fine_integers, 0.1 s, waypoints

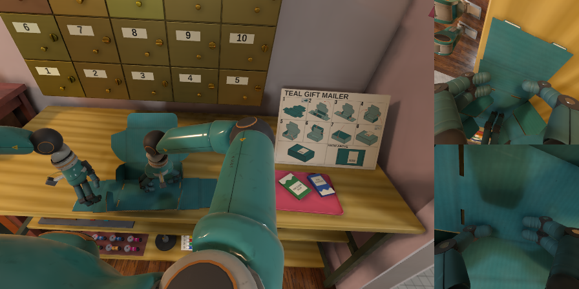R 522 -36 4, 11 9 -99, -41 91 4, 45, tips 0 -31 130, 12 31 131, -12 31 131. L 457 160 28, 0 -27 -96, 91 39 -11, 46, tips 0 33 130, 12 -31 130, -12 -31 130. Base. Camera 28 -230 651, 75 0 -66, 3 -100 4
52166,-3586,383,-6354,29416,991,4544,0,-3136,12959,1151,3143,13052,-1151,3092,13088,45675,16027,2810,16213,24919,-3503,4641,0,3260,12994,1152,-3085,12996,-1151,-3097,13041,0,0,0

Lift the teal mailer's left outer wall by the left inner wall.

52119,-3679,-628,-6340,29415,900,5017,0,-3168,13139,1151,3740,13607,-1151,3086,13067,44436,18680,2976,14261,27825,-2618,4566,0,3193,12900,1152,-3064,12995,-1151,-3091,13074,-3,7,-1
